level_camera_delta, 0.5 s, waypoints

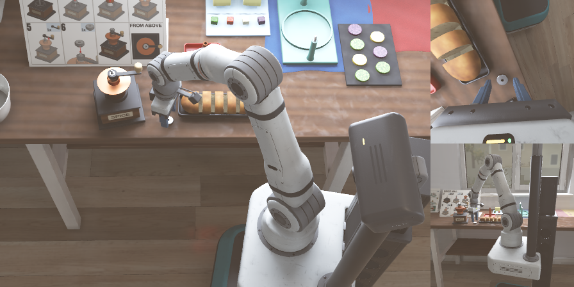R -102 1495 940, 0 100 0, -33 0 -95, 48. Base. Camera 1533, 2 87 49, 100 -2 0

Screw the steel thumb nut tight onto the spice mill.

R500522500500500500500 B500500500
